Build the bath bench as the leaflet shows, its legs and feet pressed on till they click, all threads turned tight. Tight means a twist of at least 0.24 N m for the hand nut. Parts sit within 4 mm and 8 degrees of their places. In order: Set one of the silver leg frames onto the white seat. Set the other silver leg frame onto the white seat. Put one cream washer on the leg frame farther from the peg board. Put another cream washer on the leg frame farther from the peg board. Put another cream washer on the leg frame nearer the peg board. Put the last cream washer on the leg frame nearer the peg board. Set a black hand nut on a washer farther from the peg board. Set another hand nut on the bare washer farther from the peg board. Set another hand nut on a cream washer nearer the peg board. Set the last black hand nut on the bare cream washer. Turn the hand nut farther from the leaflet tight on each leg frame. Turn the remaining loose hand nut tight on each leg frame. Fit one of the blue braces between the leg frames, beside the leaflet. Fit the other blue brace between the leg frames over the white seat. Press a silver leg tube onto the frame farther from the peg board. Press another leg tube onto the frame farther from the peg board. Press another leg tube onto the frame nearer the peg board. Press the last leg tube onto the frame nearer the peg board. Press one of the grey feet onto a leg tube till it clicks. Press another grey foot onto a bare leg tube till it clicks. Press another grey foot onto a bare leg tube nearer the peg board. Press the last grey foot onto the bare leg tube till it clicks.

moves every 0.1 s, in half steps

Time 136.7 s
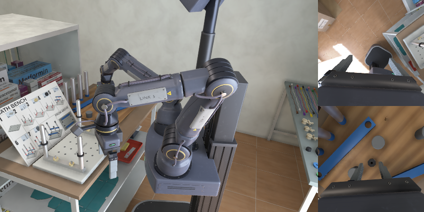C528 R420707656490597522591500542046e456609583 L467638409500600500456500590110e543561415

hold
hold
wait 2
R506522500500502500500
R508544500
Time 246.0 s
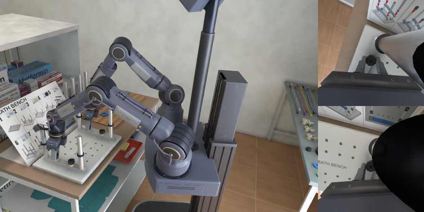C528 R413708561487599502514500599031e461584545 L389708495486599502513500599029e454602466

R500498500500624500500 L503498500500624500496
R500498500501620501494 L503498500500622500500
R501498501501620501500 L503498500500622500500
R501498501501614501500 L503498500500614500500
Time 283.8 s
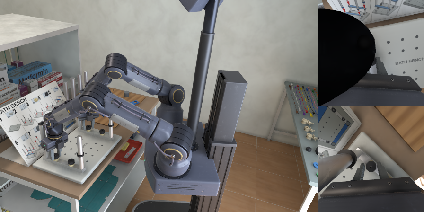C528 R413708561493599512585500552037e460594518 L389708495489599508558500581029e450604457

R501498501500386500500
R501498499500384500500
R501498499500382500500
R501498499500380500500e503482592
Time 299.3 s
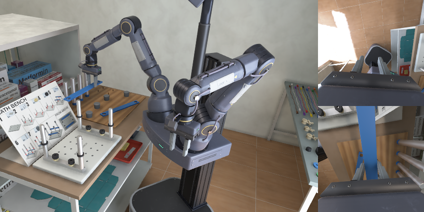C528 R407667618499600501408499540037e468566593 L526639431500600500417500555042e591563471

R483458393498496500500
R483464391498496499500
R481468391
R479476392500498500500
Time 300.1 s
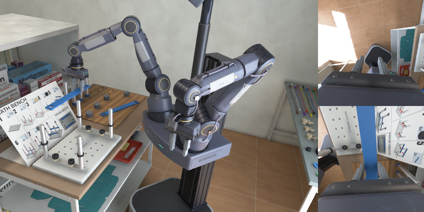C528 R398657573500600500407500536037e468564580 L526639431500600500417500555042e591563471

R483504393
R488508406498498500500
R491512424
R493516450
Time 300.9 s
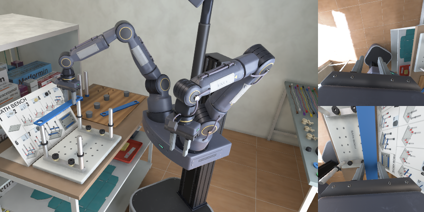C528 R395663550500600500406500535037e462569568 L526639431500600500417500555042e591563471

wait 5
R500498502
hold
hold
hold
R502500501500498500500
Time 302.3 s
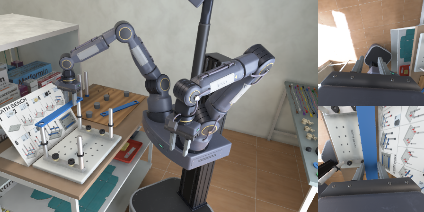C528 R395665550500600500406500534037e462569568 L526639431500600500417500555042e591563471

R500506502
R502506501
R502506501
hold
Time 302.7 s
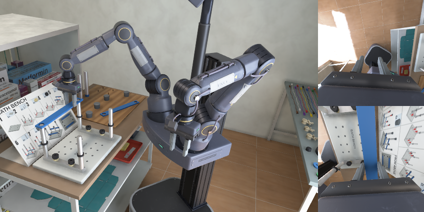C528 R395667550500600500406500534037e461569567 L526639431500600500417500555042e591563471

hold
hold
R502524500
R502550500
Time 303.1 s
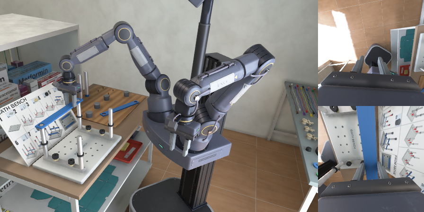C528 R395668550500600500406500534037e460570567 L526639431500600500417500555042e591563471

R500566502
R500564502
R502562501
R502558501
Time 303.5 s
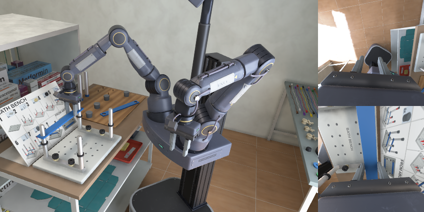C528 R395682550500600500406500534037e454575564 L526639431500600500417500555042e591563471

R500542502
R500524502e489512488
R502510500
hold
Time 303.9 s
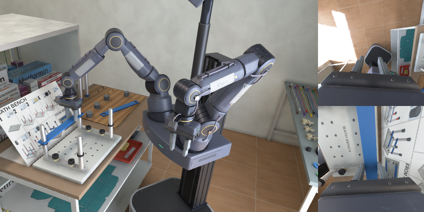C528 R395689550500600500406500534037e452578562 L526639431500600500417500555042e591563471

hold
R500498502
R500498502500500500511
hold
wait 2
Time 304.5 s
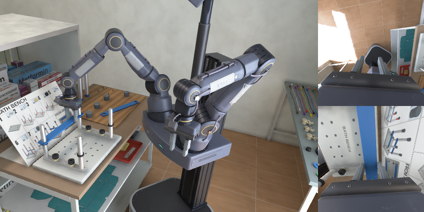C528 R395689550500600501406500534045e452578562 L526639431500600500417500555042e591563471

hold
hold
R502496501
R502484501
R502466501
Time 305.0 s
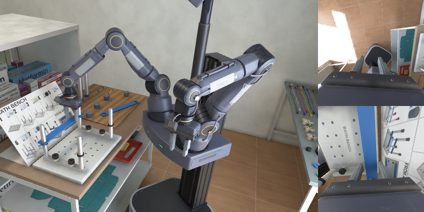C528 R395688550500600500406500534048e452577562 L526639431500600500417500555042e591563471

R503438505
R505414513
R512404532498502500500
R519406551500506500500
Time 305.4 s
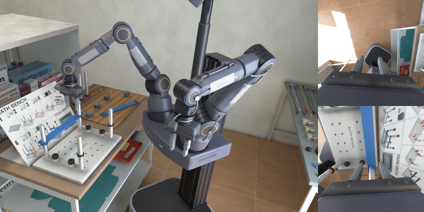C528 R396670555500600500406500535048e460570568 L526639431500600500417500555042e591563471

R531422573500506500500
R543448586500506500500
R552470598500508500500
R557490601500510500500
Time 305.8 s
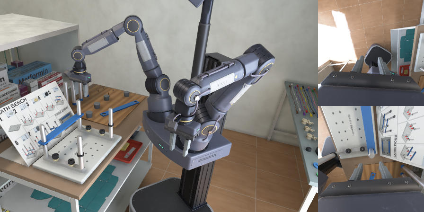C528 R405660572499600500408499540048e471563581 L526639431500600500417500555042e591563471

R561508600500508500500
R562518596502508500500
R565528593502508500500
R566534590500508500500
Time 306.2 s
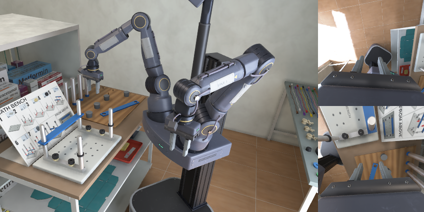C528 R418665592499600500411499545048e481560592 L526639431500600500417500555042e591563471

R565540587500508498500
R565542587500508498500
R567546584500508500500
R566548580500508500500
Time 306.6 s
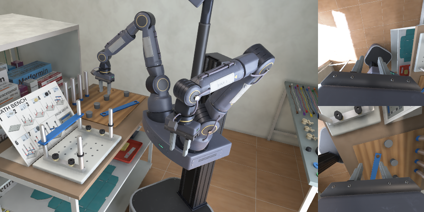C528 R431674609500600499413500550048e485560598 L526639431500600500417500555042e591563471

R566552580502510500500
R564554581502510500500
R561552577500510500500
R561554579500512500500
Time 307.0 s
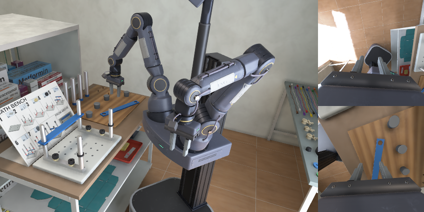C528 R444685626500600499417500556048e481562599 L526639431500600500417500555042e591563471

R561556584502514500500
R557554585502514500500
R551550586500516500500
R546546583500516500500e457544550
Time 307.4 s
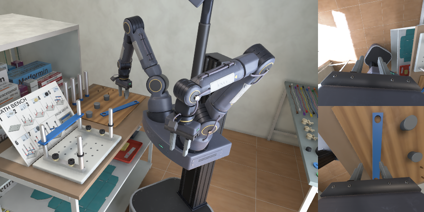C528 R455697643500600500424500565048e470569606 L526639431500600500417500555042e591563471

R537538571500512500500e468540545
R529530557500508500500e479534540
R523524544500506502500e488526532
R519520534502504501500e490522527
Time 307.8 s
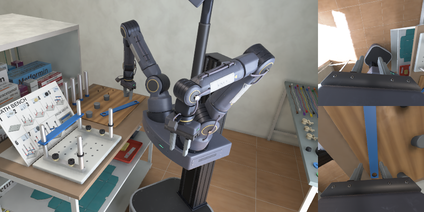C528 R461703654499600499428500570048e465576614 L526639431500600500417500555042e591563471

R515516527502502500500e493518522
R511512520
R507506511
R503502503
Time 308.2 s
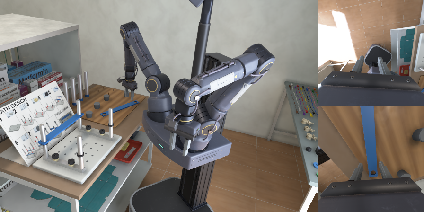C528 R463705658500600500428500570048e464579618 L526639431500600500417500555042e591562471

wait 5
R500498500
hold
hold
hold
R500528500
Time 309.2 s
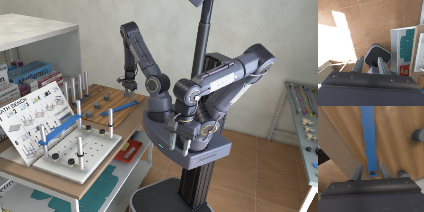C528 R462706658500600500428500570048e464579618 L526639431500600500417500555042e591562471

R499556502
R499568504
R499558504
R500534502
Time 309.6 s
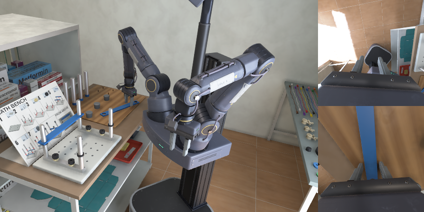C528 R462719659500600500428500570048e460588625 L526639431500600500417500555042e591562471

R500512500
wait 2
R502498500500500500460
R502498500500500500460
R502498500500500500460
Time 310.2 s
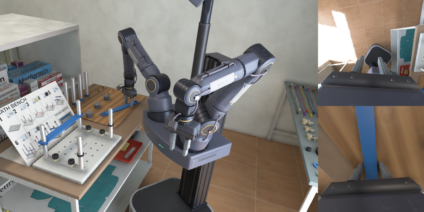C528 R462719659500600500428500570048e460589626 L526639431500600500417500555042e591562471

hold
R500498500500500500462
hold
R502496500
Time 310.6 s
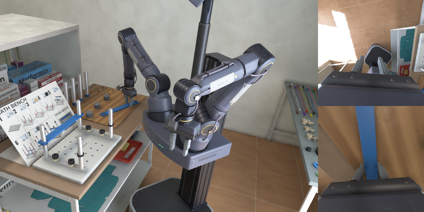C528 R462719659500600500428500570037e460589626 L526639431500600500417500555042e591562471

R502486500
R499470496
R494448477500498502500
R486428454
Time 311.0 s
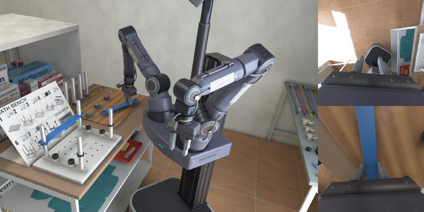C528 R462715658500600500428500570037e461585622 L526639431500600500417500555042e591562471

R479416435500496500500
R477412425498494499500
R476412422498494500500
R476416423498494500500
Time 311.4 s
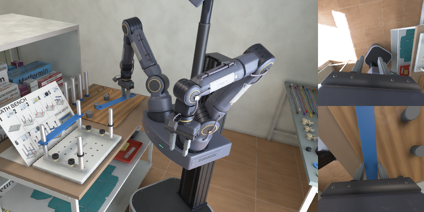C528 R457696643500600500426500567037e470569606 L526639431500600500417500555042e591562471

R473418420498494500500
R472420416498494500500
R473422412498494500500
R475426411500494498500
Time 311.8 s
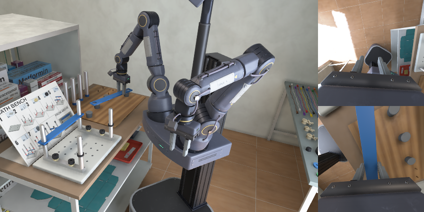C528 R451679626499600500423500563037e493559602 L526639431500600500417500555042e591562471

R475430411500492500500
R474434407500492500500e567510535
R477442403500492500500
R476446397500492500500
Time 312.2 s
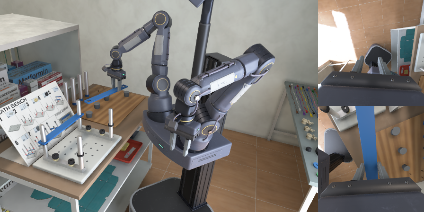C528 R446666606500600501419499559037e508560609 L526639431500600500417500555042e591563471

R482456395498492500500
R482464389498492500500
R487474386498490500500
R489480383498490500500
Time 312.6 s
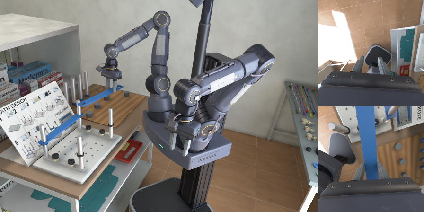C528 R442658584500600501416499554037e505560609 L526639431500600500417500555042e591563471

R491486385498490499500
R495492384498490499500
R499500385498490500500
R501504382498490500500
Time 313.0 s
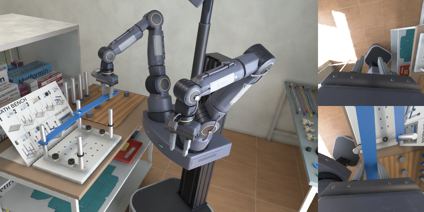C528 R441656560500600501412500547037e494559602 L526639431500600500417500555042e591563471

R502508386498488500500
R501510392498486500500
R504514410498484500500
R505516431498484500500
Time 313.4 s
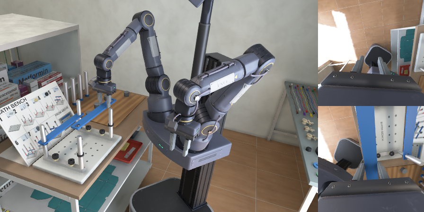C528 R441659538500600501408500539037e482559590 L526639431500600500417500555042e591563471

R503518462498490500500
R501520487498496500500
R500520502
R501516504
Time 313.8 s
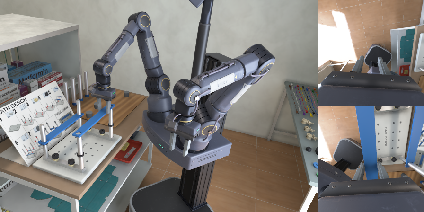C528 R442663532500600500406500534037e479560585 L526639431500600500417500555042e591563471

hold
hold
hold
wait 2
R503498503
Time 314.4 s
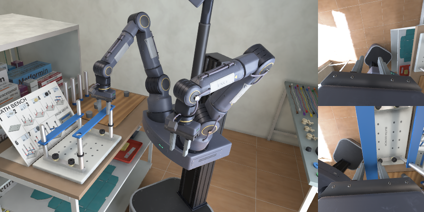C528 R442664533500600500406500534037e478560585 L526639431500600500417500555042e591563471

hold
hold
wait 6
R500500502
R500502502
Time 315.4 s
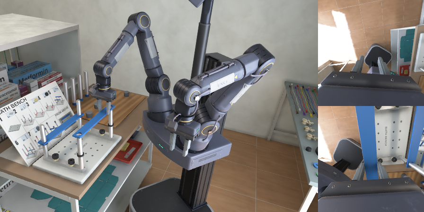C528 R442664533500600500406500534037e478560585 L526639431500600500417500555042e591563471

R500504502
R502506501
R502506501
R502508501
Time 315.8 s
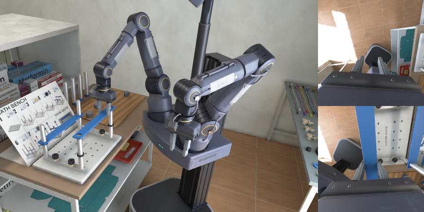C528 R442666533500600500406500534037e478560584 L526639431500600500417500555042e591563471

R500508502
R500508502
R500506502
hold
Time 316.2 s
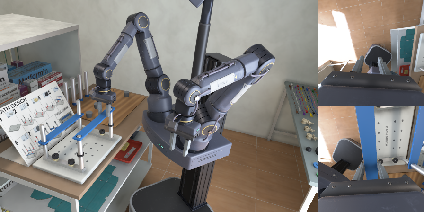C528 R442668533500600500406500535037e477560583 L526639431500600500417500555042e591563471

hold
hold
R502526501
R502552501
R500566502
